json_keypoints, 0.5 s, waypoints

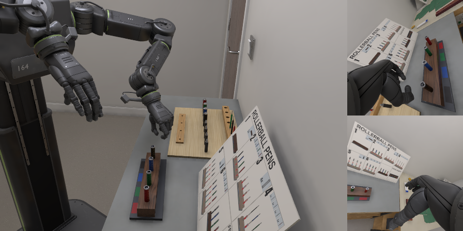R 510 -148 349, 0 0 -100, 100 0 0, 81, tips 13 -10 103, 18 89 104, 3 90 105, -11 90 102, -24 88 86. L 488 150 117, 8 1 -100, -96 27 -7, 9, tips 15 -24 91, 15 -54 92, 5 -37 57, -9 -35 50, -18 -33 46. Base. Camera 977 -480 616, -51 73 -46, 81 58 2
{"right": {"points": [509.8, -148.0, 468.6, 459.3, -147.8, 348.7, 559.9, -148.0, 348.5], "thumb": [12.5, -10.4, 103.3], "index": [17.7, 89.0, 104.3], "middle": [3.3, 89.6, 105.3], "ring": [-10.5, 89.9, 102.2], "little": [-23.7, 87.8, 85.8]}, "left": {"points": [477.9, 148.3, 236.7, 473.7, 153.7, 116.0, 501.5, 145.8, 118.2], "thumb": [15.3, -23.7, 90.7], "index": [14.7, -53.6, 92.1], "middle": [5.3, -36.8, 56.9], "ring": [-8.6, -35.1, 49.9], "little": [-18.4, -33.4, 46.3]}, "base": [0.0, 0.0, 0.000]}

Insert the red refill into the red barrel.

{"right": {"points": [509.9, -147.4, 468.8, 459.4, -147.3, 348.8, 560.0, -147.5, 348.7]}, "left": {"points": [566.6, 286.1, 253.0, 557.3, 291.1, 132.7, 583.7, 282.9, 133.5], "thumb": [14.4, -24.5, 90.6], "index": [14.6, -54.2, 92.1], "middle": [5.3, -36.8, 61.9], "ring": [-8.5, -33.6, 54.9], "little": [-17.6, -33.5, 49.1]}, "base": [0.1, 0.0, 0.000]}
